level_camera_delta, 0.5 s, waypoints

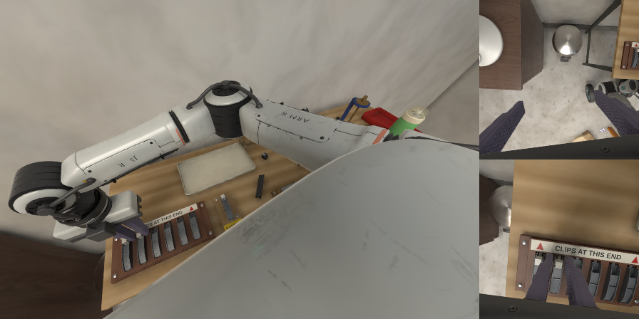R -277 467 110, 0 100 0, 91 0 40, 24. L -549 185 -151, 0 100 0, 82 0 57, 128. Base. Head -35 52. Camera 1310, 0 79 61, 100 0 0

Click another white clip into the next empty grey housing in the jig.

R506474504500501500500 L500500500 B500500500
